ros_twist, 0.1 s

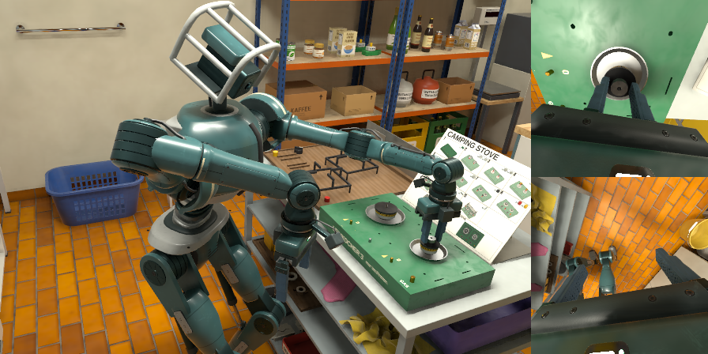R 389 -304 1036, 0 0 -100, 0 -100 0, 110. L 617 169 934, 0 0 -100, 77 64 0, 33. Base. Camera 653 -1040 1662, -37 81 -45, 90 44 4

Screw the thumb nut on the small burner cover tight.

right_twist: {linear: {x: 0.000, y: 0.000, z: 0.000}, angular: {x: 0.00, y: 0.00, z: 0.00}}
right_gripper: {position: 0.110}
left_twist: {linear: {x: 0.000, y: 0.000, z: 0.000}, angular: {x: 0.00, y: 0.00, z: 0.00}}
left_gripper: {position: 0.033}
cmd_vel: {linear: {x: 0.000, y: 0.000}, angular: {z: 0.00}}
